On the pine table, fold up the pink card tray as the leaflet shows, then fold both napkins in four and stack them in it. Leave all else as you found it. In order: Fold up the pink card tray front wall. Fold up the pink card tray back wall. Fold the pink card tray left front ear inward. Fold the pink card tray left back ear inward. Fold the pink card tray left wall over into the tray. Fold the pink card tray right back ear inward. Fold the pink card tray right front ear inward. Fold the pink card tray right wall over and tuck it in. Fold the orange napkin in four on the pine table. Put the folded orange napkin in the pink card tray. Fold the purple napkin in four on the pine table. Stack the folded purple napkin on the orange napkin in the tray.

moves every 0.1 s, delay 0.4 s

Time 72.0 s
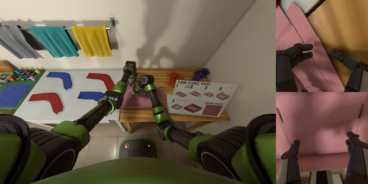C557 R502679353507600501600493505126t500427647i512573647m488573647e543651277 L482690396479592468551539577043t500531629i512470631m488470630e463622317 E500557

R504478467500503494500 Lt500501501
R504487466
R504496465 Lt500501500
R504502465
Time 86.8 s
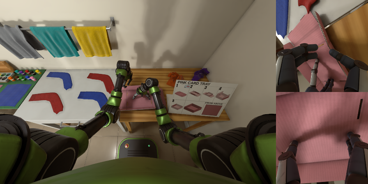C557 R508689356501600501600499502126t500425645i512574647m488574647e547653275 L471673380481595473556532576026t500525633i512482631m488483630e456640300 E500557

hold
Rm500494501
L500500498500501500500t500502500i500497500m500497501
Rt500511505 L497497487501504499500
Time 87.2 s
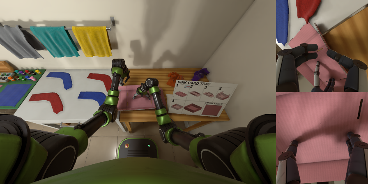C557 R508689356501600501600499502126t500425645i512574647m488574647e547653275 L467670383483597480562526574020t500520630i512482631m488483630e453639301 E500557

Rm500495502 L494495474501507498500t500504500i500496500m500495500
L491492463502510497500i500497500
L489491458502511497500t500503500i500496500m500496500
L489490456502512497500t500503500i500496500m500496500
Rt500511504 L488490456502512497500t500504500i500496500m500496500
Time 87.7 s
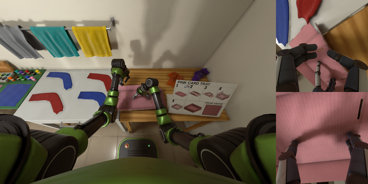C557 R508689356501600501600499502126t500424646i512574647m488573646e547653275 L467669382484597481563525573024t500521630i512480631m488480631e453640300 E500557

Rt500511503 L489490456502512498500t500504500i500496500m500496500
Ri500496502 L490491456502512498500t500504500i500497500m500497500
L496495457502512498500t500505500i500495500m500495500
Rm500495503 L501499457501512497500
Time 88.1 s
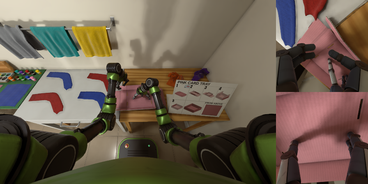C557 R508689356500600501600500502126t500425646i512574647m488574646e547653275 L463666369485598486572521566032t500525630i512476631m488476631e450646291 E500557

Ri500495502 L506502457500512498500t500505501i500495501m500495501
L509503457500512498500t500503501
Rm500495502 L510503457500512498500t500505505i500495505m500495505
L510503458501513498500t500505505i500495505m500495505
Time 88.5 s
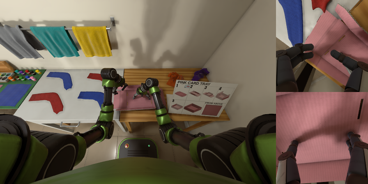C557 R508689356501600501600499502126t500425645i512575647m488574646e547653275 L461664354486599491582517555043t500531630i512471631m488471631e447652277 E500557

L510503457501513497500t500505507i500494507m500495507
L510503458501513497500t500504505m500496505
L510503457500512497500t500504506i500496506m500496506
L511505457500512498500t500503505i500497505m500497505
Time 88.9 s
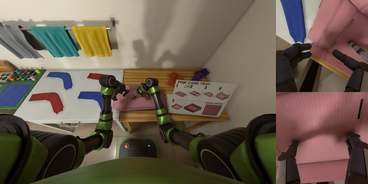C557 R508689356501600501600499502126t500425645i512574647m488574647e547653275 L464665340487599494589514543054t500536634i512465635m488465635e447655265 E500557

L515515453t500505507i500495507m500496507
L519525452500505499500m500496505
Ri500495501m500495501 L516531463i500498503
L510532478
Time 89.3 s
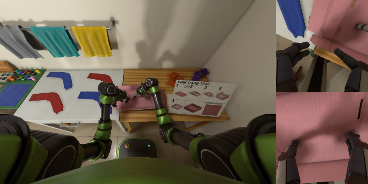C557 R508689356501600501600499502126t500425645i512574647m488574647e547653275 L467666327489599497595511531065t500542641i512459642m488459642e445657253 E500557

Ri500495501 L504531491
L501529498
Ri500495502 L500521507
L500511516
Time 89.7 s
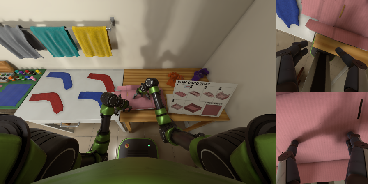C557 R508689356501600501600499502126t500425645i512574647m488574647e547653276 L471673315490599497596510526073t500545645i512455647m488455646e443657240 E500557

L500502518
L500495516
L500493513
Rt500510504 L499492512
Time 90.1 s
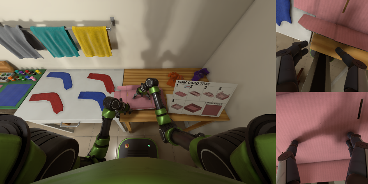C557 R508689356501600501600499502126t500425645i512574646m488574646e547653276 L472682315490599497596510526073t500545646i512456647m488455647e441656235 E500557

Ri500496502 L499493512
L499493512
Rm500496502 L500494513
Ri500496502 L500495513
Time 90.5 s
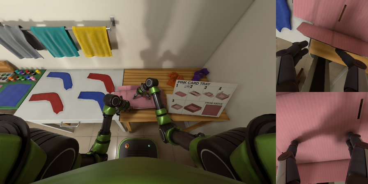C557 R508689356501600501600499502126t500425645i512574646m488574646e547653275 L472680320490599497596510526073t500545646i512456647m488455647e443657240 E500557

L500497514
L499498514
Rt500511505 L499499514
L499500514
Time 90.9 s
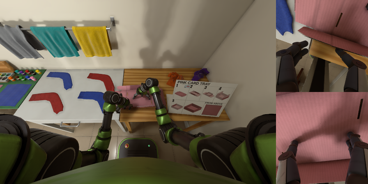C557 R508689356501600501600499502126t500425645i512574647m488574646e547653275 L471678324490599497596510526073t500545646i512456647m488455647e444657245 E500557

Rm500496502 L499501514
Rt500511504 L499502514
L499504514t500501499
L500505514
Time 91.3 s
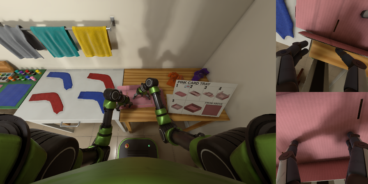C557 R508689356501600501600499502126t500425646i512574647m488574647e547653275 L471677328490599497596510526073t500545646i512456647m488455647e445657249 E500557

Rt500510503 L500506514
L500507514t500501500
Ri500496501 L499508513
Rt500510503 L499508510
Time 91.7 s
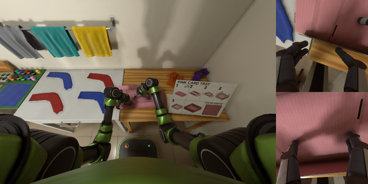C557 R508689356500600501600500502126t500425646i512574647m488574647e547653276 L471678332490599497596510526073t500545645i512456647m488455647e445657252 E500557

L500501501
L500494490t500502501
Ri500497501 L499491480
L496491472t500502501
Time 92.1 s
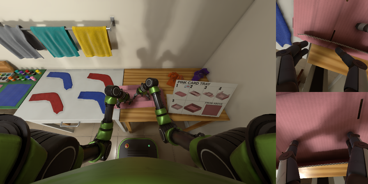C557 R508689357501600501600499502126t500425646i512574647m488574647e547653276 L471680335491600497596510526072t500544645i512456647m488455647e446657255 E500557

Rm500495501 L491496468
L485501468t500501500
L479505474500501501500
Rt500510504 L475508482499503501500
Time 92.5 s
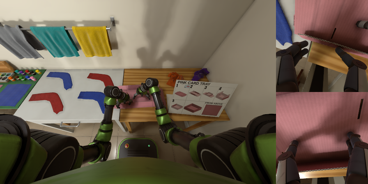C557 R508689356501600501600499502126t500425645i512574646m488574647e547653275 L471678332491600497596510526073t500546646i512456647m488455647e445657253 E500557

L473510489499505501500t500499500
L472510493500505500500
L472510494500505500500t500498500
Rt500510504 L473510494500505500500
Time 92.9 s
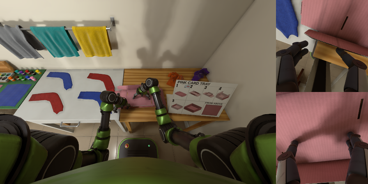C557 R508689356501600501600499502126t500425645i512574646m488574646e547653275 L465679322490599498596510525075t500547646i512456647m488455647e444657241 E500557

L480507495
Ri500497502m500496502
hold
hold
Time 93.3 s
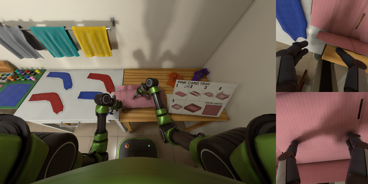C557 R508689356501600501600499502126t500425645i512574646m488574646e547653275 L456682320490600498598510520073t500546646i512456647m488455647e444657238 E500557

hold
Ri500497501
hold
Rt500509504 L501500501
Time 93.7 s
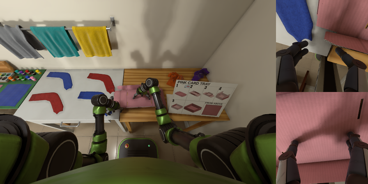C557 R508689356501600501600499502126t500425646i512574647m488574647e547653275 L453683319490599498598510518073t500545646i512456647m488455647e445657237 E500557

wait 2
L494502505501498495500
L488504510502497490500
Rt500509503 L486502515502497490500
Rm500496502 L488498519
Ri500498500 L492495522501499497500
Rt500509503 L495494524
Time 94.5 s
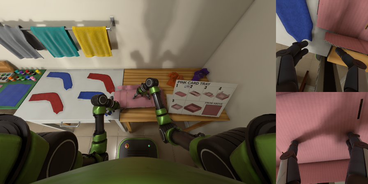C557 R508689357500600501600499502126t500425646i512574647m488574647e547653275 L452684320494600499598506519073t500545646i512456647m488455647e445657237 E500557

L498493525
L501493525
Rt500509503 L505493526
L509494525
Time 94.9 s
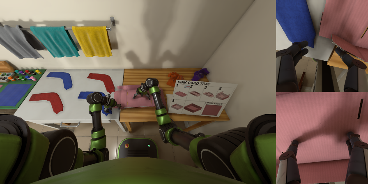C557 R508689356501600501600499502126t500425646i512574646m488574647e547653275 L449683327500600500598500521073t500545646i512456647m488455647e445657244 E500557

Ri500498501 L514496524t500501499
L517497521
L521498518
Rm500495501 L523499516
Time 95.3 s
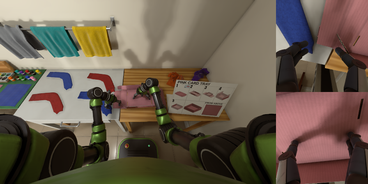C557 R508689356501600501600499502126t500425645i512574646m488574647e547653275 L449681335500600500598500521073t500545646i512456647m488455647e444657252 E500557

L525500513
Ri500497501 L526501510
Ri500497502 L527502507t500500501
Rm500495502 L528503503
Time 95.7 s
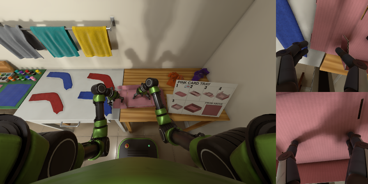C557 R508689356501600501600499502126t500425645i512574646m488574647e547653275 L455680341500600500598500521073t500545645i512456647m488455647e444657258 E500557

L528503499
L528503496
L527503492t500501500
Rt500508504 L525503489
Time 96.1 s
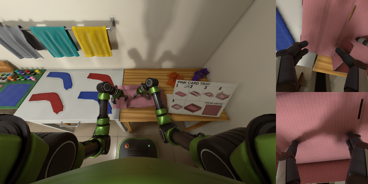C557 R508689356501600501600499502126t500425645i512574646m488574646e547653275 L462680343500600500598500521073t500545645i512456647m488455647e444656260 E500557

Rm500495502 L524504486
L519504486
L504499496
Rt500509503 L486494508
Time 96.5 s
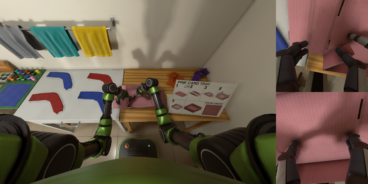C557 R508689356501600501600499502126t500425645i512574647m488574646e547653275 L472681342500600500598500521073t500545646i512456647m488455647e446657258 E500557

Ri500498500m500496502 L470489514
L461488513
L458487505
L458487499
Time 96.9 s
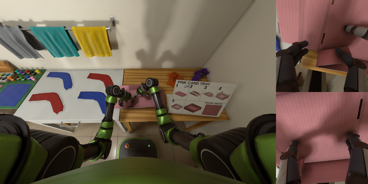C557 R508689357501600501600499502126t500425646i512574647m488573647e547653275 L475682340500600500598500521073t500546646i512456647m488455647e446657257 E500557

L463487503500498500500
L468486512500496499500t500499500
L472485521500495498500
L474485526500495498500
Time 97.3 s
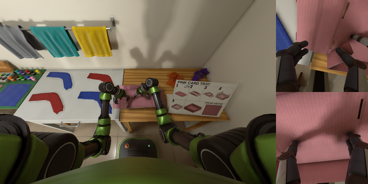C557 R508689356501600501600499502126t500425646i512574646m488574647e547653275 L462678342501600500598499521073t500546646i512456647m488455647e444656260 E500557

L481488534500499499500
L488492542500505501500
L494495548500510502500
L496496551500512503500
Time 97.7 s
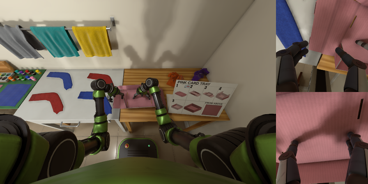C557 R508689356501600501600499502126t500425646i512574646m488574647e547653275 L452673347502600500597498526073t500545646i512456647m488455647e442655266 E500557

L497496552500512503500
Ri500498502 L497496551500512504500
L498496551500513503500
L498498551500512503500
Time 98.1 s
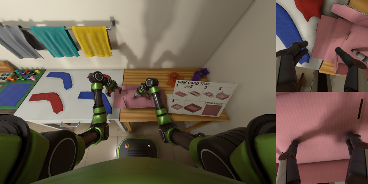C557 R508689356501600501600499502126t500425646i512574646m488574647e547653275 L449671359502600500598498520073t500545646i512456647m488455647e441653276 E500557

Rt500508503 L499504549501509502500
L499512545
L500522531501502501500
Ri500498500 L500528516
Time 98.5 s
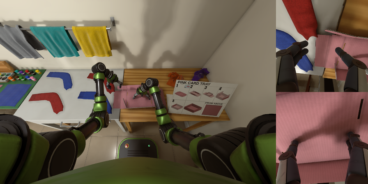C557 R508689356501600501600499502126t500425646i512574647m488574647e547653275 L448670378498600499600502505073t500545646i512456647m488455647e440643296 E500557

L500533504
L500533499
L500525498
hold
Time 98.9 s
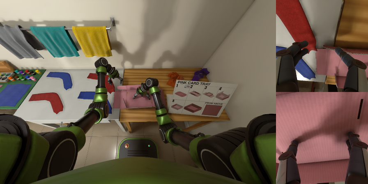C557 R508689356501600501600499502126t500425646i512574647m488574647e547653275 L448674389497600499600503501073t500545646i512456647m488455647e439637305 E500557

hold
Rm500496501
hold
hold
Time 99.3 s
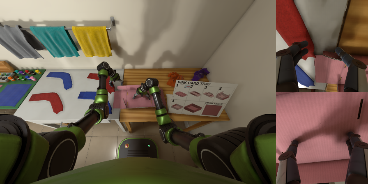C557 R508689356501600501600499502126t500425646i512574647m488574647e547653275 L448684389496600500600504501073t500545646i512456647m488455647e439638303 E500557

Ri500497501 L498499492500495498500
L496498484500491496500
L494497477500491496500
Rt500508503 L494496475
Rm500496502 L495495475
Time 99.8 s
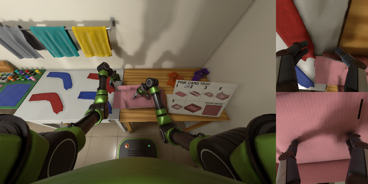C557 R508689356501600501600499502126t500425646i512574646m488574646e547653275 L447684388497600500600503501073t500545646i512456647m488455647e439638303 E500557

L497495475
L501494474t500501500
L504494473
L508494473
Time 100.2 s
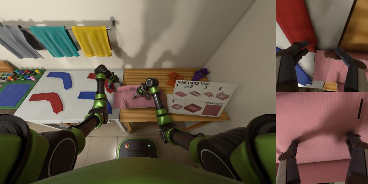C557 R508689356501600501600499502126t500425645i512574646m488574646e547653275 L446683381500600500600500509073t500545646i512456647m488455647e438643295 E500557

L511495474
L515497477
L519499480
L523499483
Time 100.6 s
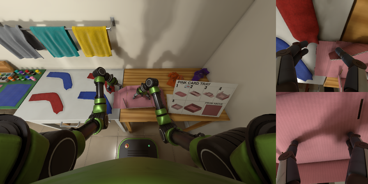C557 R508689356501600501600499502126t500425645i512574646m488574647e547653275 L446681373500600500600500509073t500546646i512456647m488455647e439647288 E500557

L526500486
L527501489t500500499
L528502493
L528502497
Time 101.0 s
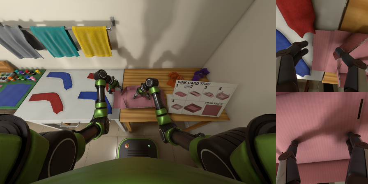C557 R508689356501600501600499502126t500425645i512574646m488574647e547653275 L451681366500600500600500509073t500546646i512456647m488455647e441650283 E500557

Ri500498501 L529503500
L528503503
L528503507
L526502511t500501501
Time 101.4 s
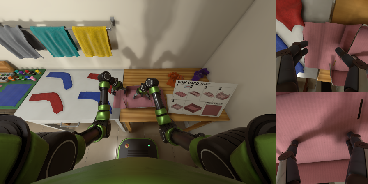C557 R508689356501600501600499502126t500425645i512574646m488574647e547653275 L459681364500600500600500509073t500545645i512456647m488455647e443651280 E500557

L524503514
L522503517
L518503516
L504499504
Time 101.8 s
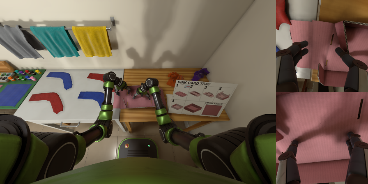C557 R508689356501600501600499502126t500425645i512574646m488574647e547653275 L468682365500600500600500509073t500545645i512456647m488455647e446651281 E500557

L487494490
L471490482
L462488481
L458490488
